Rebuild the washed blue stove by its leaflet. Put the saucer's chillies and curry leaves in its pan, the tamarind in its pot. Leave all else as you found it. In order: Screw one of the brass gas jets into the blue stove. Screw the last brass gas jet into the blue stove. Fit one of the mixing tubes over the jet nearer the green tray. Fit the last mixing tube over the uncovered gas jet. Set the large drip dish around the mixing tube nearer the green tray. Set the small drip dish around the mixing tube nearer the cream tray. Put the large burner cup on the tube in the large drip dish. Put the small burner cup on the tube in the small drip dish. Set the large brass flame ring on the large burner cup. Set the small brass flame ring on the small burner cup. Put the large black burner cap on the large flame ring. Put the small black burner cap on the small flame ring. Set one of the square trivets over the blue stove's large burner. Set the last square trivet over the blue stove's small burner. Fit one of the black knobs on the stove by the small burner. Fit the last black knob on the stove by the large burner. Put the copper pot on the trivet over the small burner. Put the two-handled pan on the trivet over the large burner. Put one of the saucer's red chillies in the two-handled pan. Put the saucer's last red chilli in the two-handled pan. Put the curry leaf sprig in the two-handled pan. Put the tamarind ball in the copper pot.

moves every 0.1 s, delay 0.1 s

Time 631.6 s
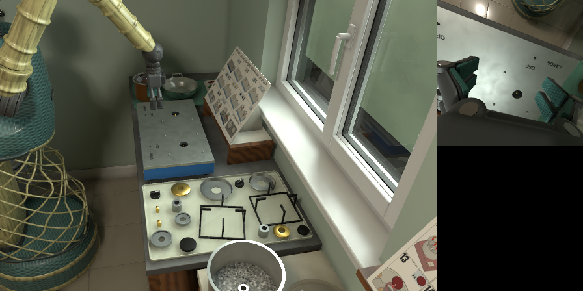C535 R442706625499600500476500597112e381559574

hold
R500497496500499499500
R499493489501499497500
R498486476501498494500
R497478462502497491500
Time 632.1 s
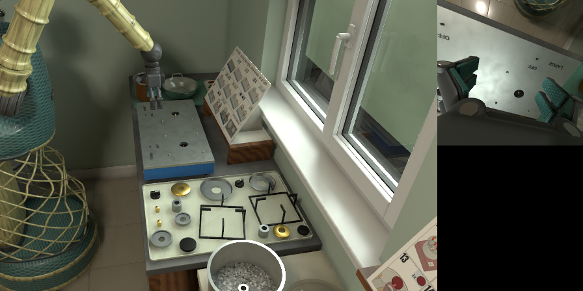C535 R442703620504600501474501597112e376556570

R497472452502496489500
R496470447502495487500
R497476458501496490500
R498486476500498494500
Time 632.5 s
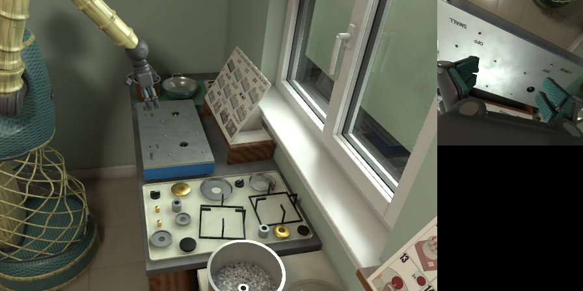C535 R441691600520598505468501595112e358549553

R500494488499499497500
R500495491499499498500
R498494490500499498500e494499484
R498494490500499498500e500504465
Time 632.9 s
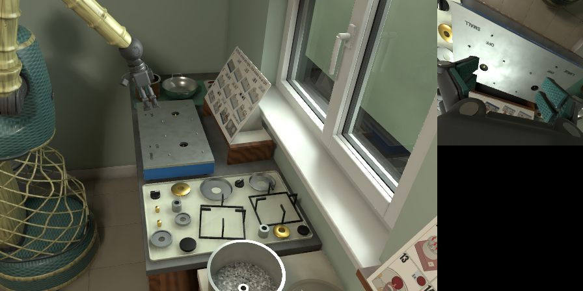C535 R441689596523597505467503594112e354548551

R500495490500499498500e506511448
R499495490500499498500e511518435
R499494490501500498500e515525427
R500494490501500497500e513527434
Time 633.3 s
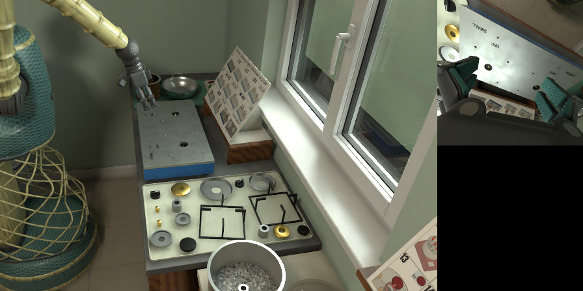C535 R440687591526596506465504594112e356552530

R501495490500499497500e508525448
R499494490500499497500e506528449
R498491488500499497500e507536441
R499491484501499496500e507542438
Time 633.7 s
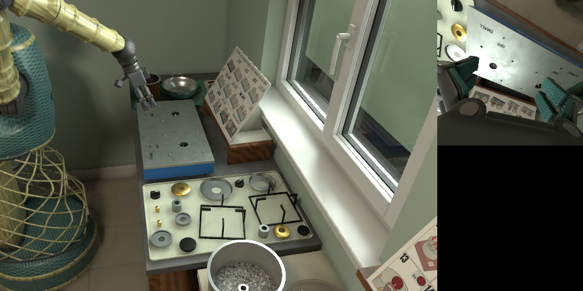C535 R440684587531595507464505593112e360563505

R500492483501499496500e506545442
R499491485500499496500e505546447
R498490485500498496500e502546453
R499491484500498496500e501545458
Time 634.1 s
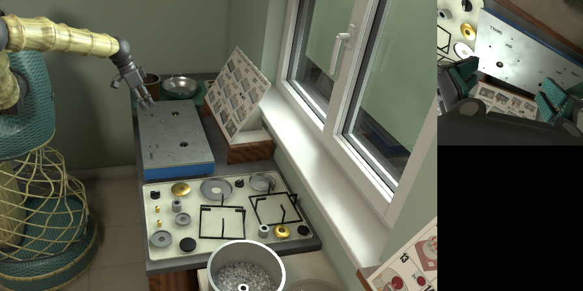C535 R439680580536593508463506593112e363583479

R499490481500499496500e501552457
R499488479500499495500e500560456
R498487477500498494500e498563459
R498486476500498494500e496562464
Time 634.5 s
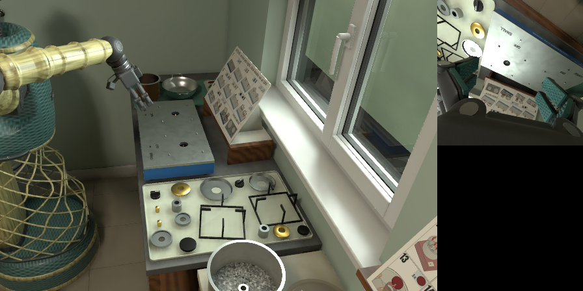C535 R439675571543590510461508592112e363605460

R498486475500498494500e495563469
R498484472500498493500e493568471
R497482469500498492500e491569475
R497483470500498493500e492564481
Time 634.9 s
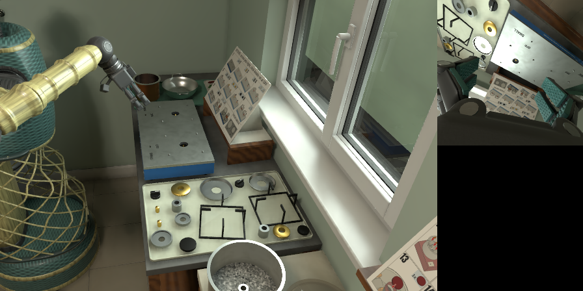C535 R438668558552584513459512590112e359642443

R498486476499498494500e494548489
R499491485499499496500e496530494
R499495494e500515498
Re500501500
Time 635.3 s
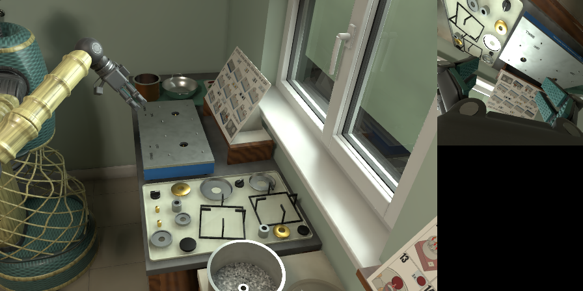C535 R438664550557581514458515589112e357656440

hold
hold
hold
hold
hold
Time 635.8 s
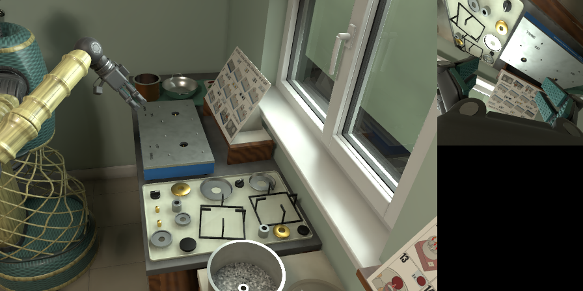C535 R438664550557581513458515589112e357656440

R500499501
hold
hold
R504503495500501501500
R509507487501503504500
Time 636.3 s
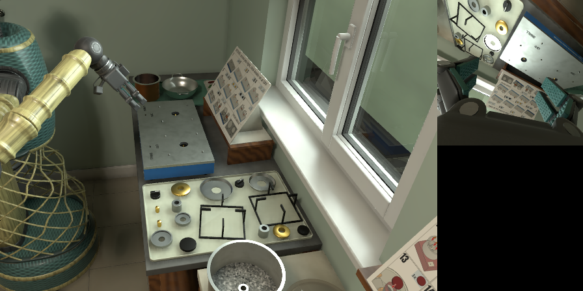C535 R438664549557581513458515590112e357657439

R518514474502505508500
R525520463502508511500
R529524456502510513500
R531525454502511514500
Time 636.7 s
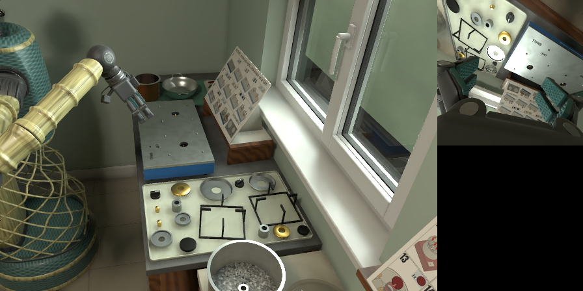C535 R446670537547588511465507593112e356663439

R532525453502511514500
R532525452501512513500
R532524452500512513500
R532524452499512513500
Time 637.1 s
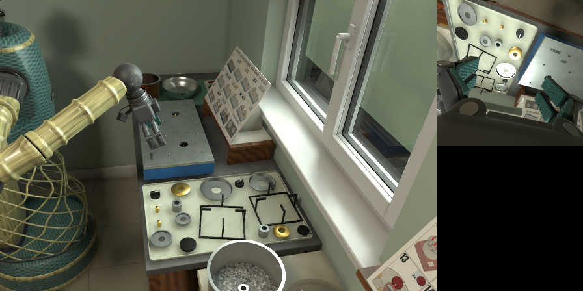C535 R460681517530595508480498598112e357666439

R531524453498512513500e513482506
R531524454498512513500
R531524454498512512500
R529521459497511511500
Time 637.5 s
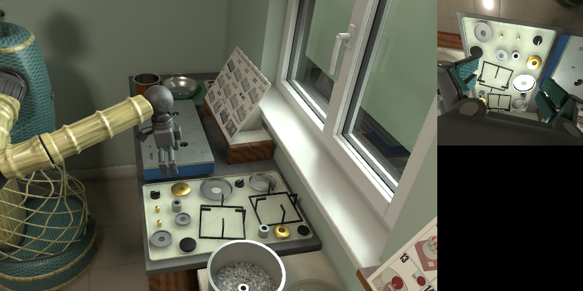C535 R474692497511599503498497600112e361659441

R520514470497508508500
R513508482498505504500
R506503493499503501500
R501499500499501500500
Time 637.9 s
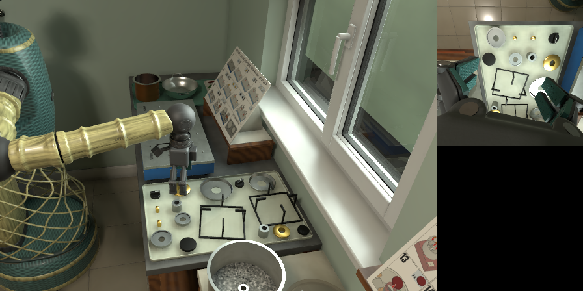C535 R481699484500600501508499600112e368650445

hold
hold
hold
hold
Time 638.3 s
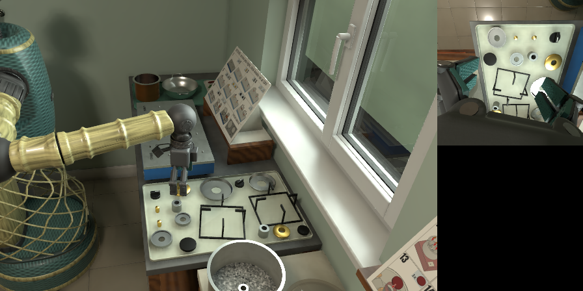C535 R482698484500600500509500600112e368649445

R499498504
R499498504
R499499503
R499500502
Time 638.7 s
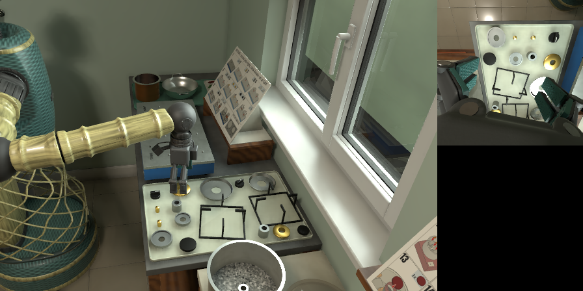C535 R481697485500600500508500600112e369648445

hold
hold
hold
hold
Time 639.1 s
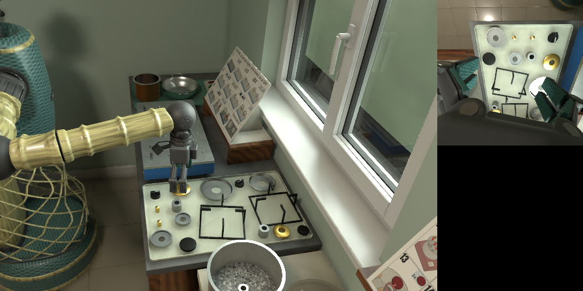C535 R481697486500600500508500600112e369649445

hold
hold
hold
hold
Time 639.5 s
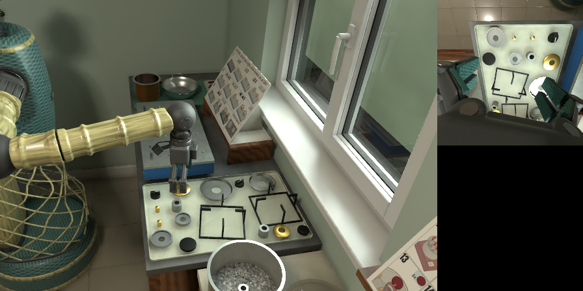C535 R481697486500600500508500600112e368649445

B505500493
B514500480
R500500499 B524499465
B533499452
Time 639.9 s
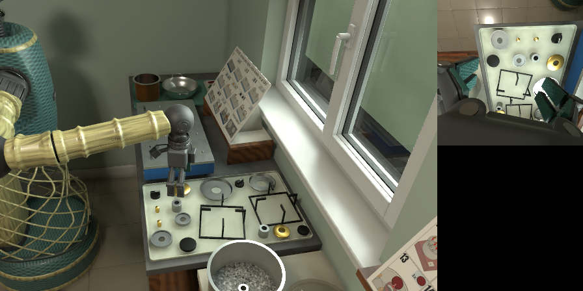C535 R480697479500600500512500599112e367649444

R499500499 B542498441
B547497433
R500500500 B550497428
B551497428
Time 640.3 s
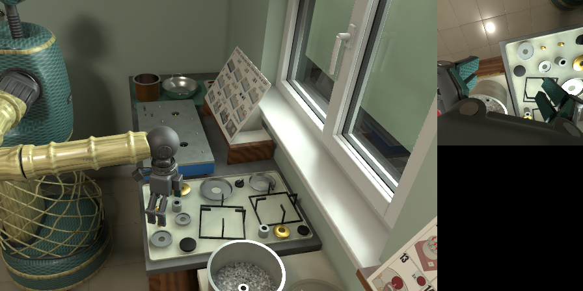C535 R470698448500600500530500595112e353650435

B549497431
B545497436
B539498445
B531498458
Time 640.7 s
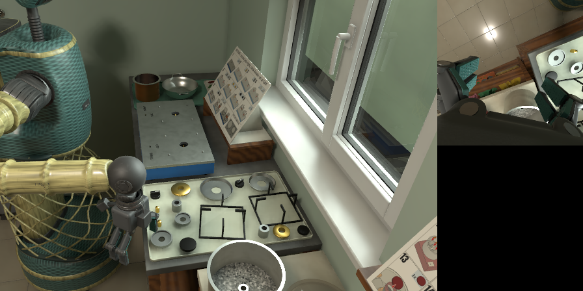C535 R452698415500600500550499587112e333650427

R501499502 B521499471
R501498503 B510499487
R502497505
hold
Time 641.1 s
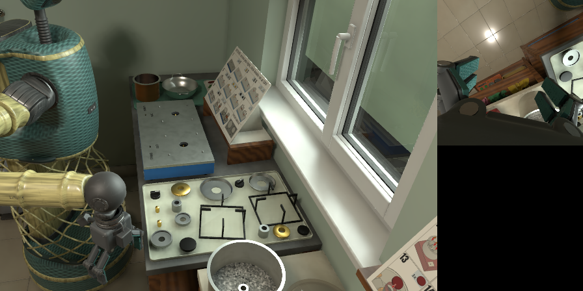C535 R447698406501600501555499584112e329650426

hold
hold
hold
hold
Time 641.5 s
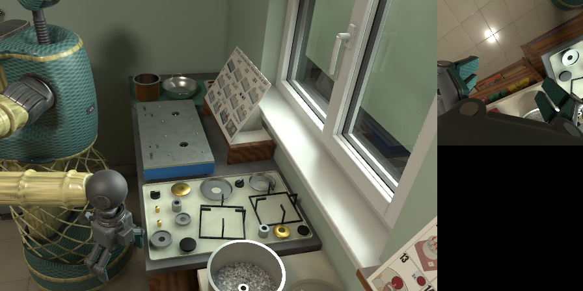C535 R448698407500600500555500584112e330648426

hold
hold
hold
R499493500 B500500500
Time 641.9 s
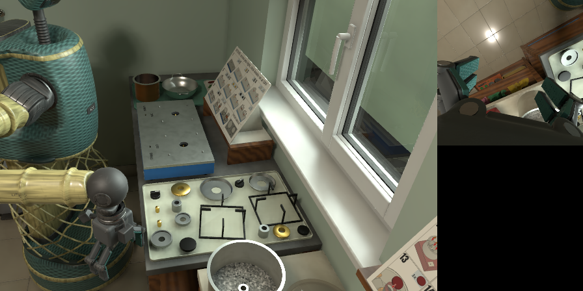C535 R448697408500600500554500584112e330648426

R499484501
R501477508500498500500
R502477518500495500460
R504490533500492500460
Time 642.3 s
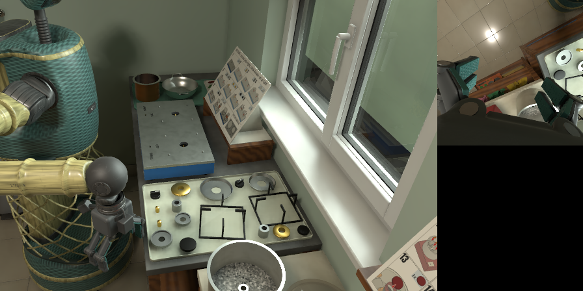C535 R448690411500600500553500585112e330646426

R505507547500489500460
R506519555500487500460
R507523557500486500477e505503499
R507524557501486500500
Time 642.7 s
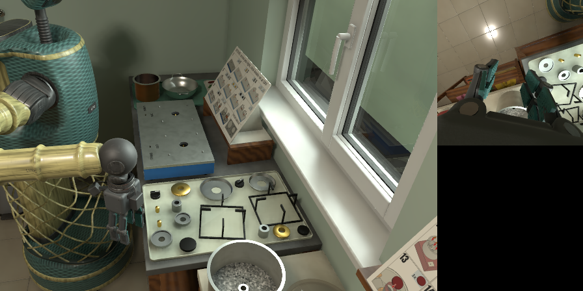C535 R450693431501600499538501592052e330645426

R507525557501486500500
R506525557501486500500
R506525557501486500500
R507524559501486500500e524486504
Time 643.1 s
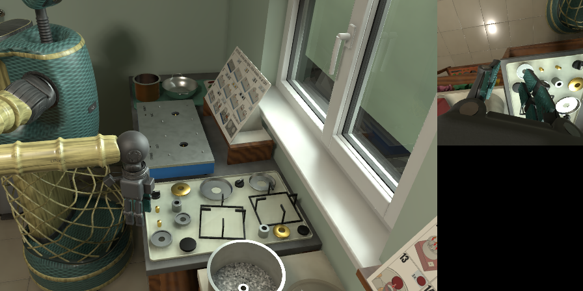C535 R453703455500600499518501598048e335642427

R507523560501486500500e528485505
R507523559501486500500e531484506
R507524559501486500500e536483508
R507525559501487500500e540484510
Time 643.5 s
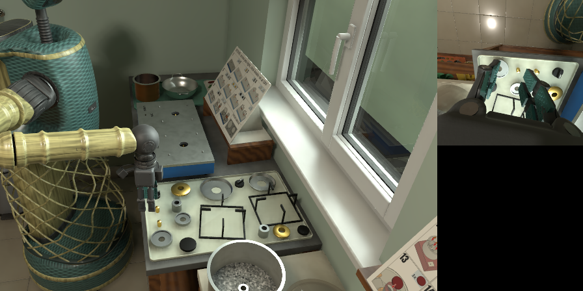C535 R456715482500600499495501600048e351633430

R506527555501487500500e541486511
R505532543501490499500e536493509
R503536530501493499500e531500507
R502532516501496500500e521505503
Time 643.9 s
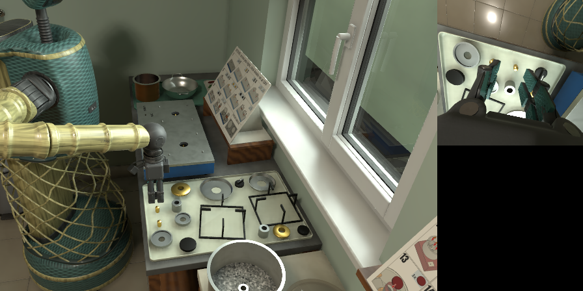C535 R458726500500600499481501598048e364628434

R501522506e512506501
R500511502e503505499
hold
hold
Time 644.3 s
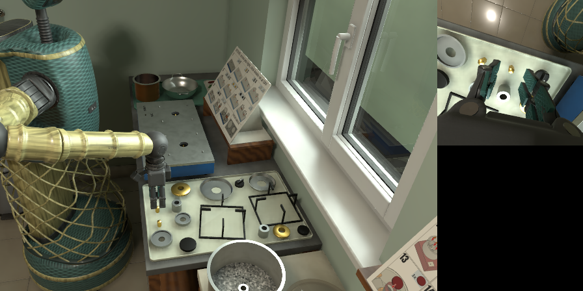C535 R458734502500600500479500598048e371630435

hold
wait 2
R499501499
R499501498
hold
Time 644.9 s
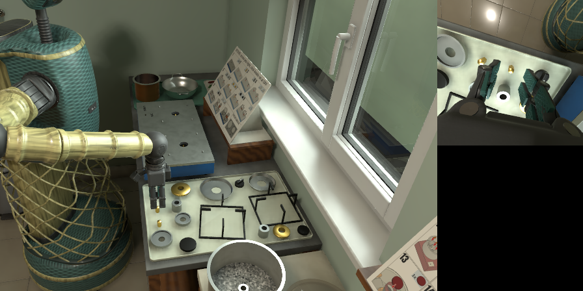C535 R458734502500600500479500598048e370631434

hold
hold
hold
R500500500
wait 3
R500504502500500500485
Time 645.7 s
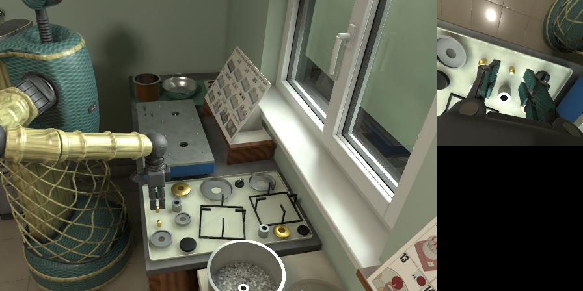C535 R458734502500600500479500598048e370631434

R500509503500500500473
R500514503
R499516503
R499515502
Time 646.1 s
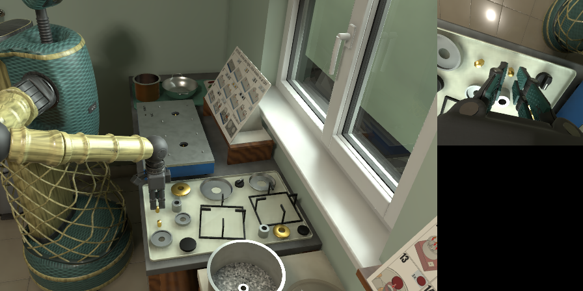C535 R458739502500600500479500598021e372631435

R500511501499500499500
R500506500
R500501501
hold
